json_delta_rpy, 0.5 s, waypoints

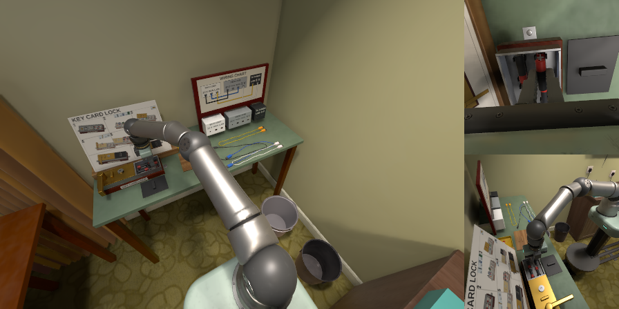R 725 197 856, 1 0 -100, -100 1 -1, 12. Camera 4 112 1531, 62 -32 -72, -47 -88 0

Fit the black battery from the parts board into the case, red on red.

{"arm": {"position": {"x": 0.2, "y": 0.0, "z": -28.1}, "rotation": {"roll": 0.0, "pitch": 0.0, "yaw": 0.4}, "grip": 0.00}}
